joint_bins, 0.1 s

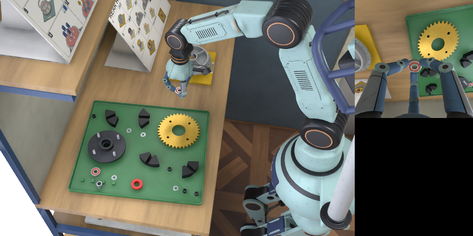R joints 18 16 103 3 53 -75, 435 -142 135, -1 1 -100, 57 82 0, 26, tips 0 -20 146, 19 11 146, -19 11 146. Torso joints 274. Base. Camera 290 795 1255, 9 -59 -81, -98 -17 1

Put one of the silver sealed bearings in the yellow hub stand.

139 134 120 130 131 124 21 128 128 128 128 128 128 128 128 128 128 128 128 128
